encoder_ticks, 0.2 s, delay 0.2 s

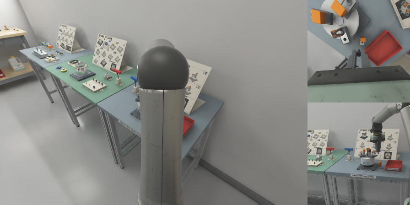R joints 50 18 0 95 0 67 -9, 361 -386 152, 0 0 -100, -66 -75 0, 12. Torso joints 432. Camera -12 84 607, 51 -60 -61, -76 -65 0
2619,2258,2048,3123,2047,2811,1948,12,432

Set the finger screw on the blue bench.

2651,2273,2056,3213,2045,2707,1995,0,432
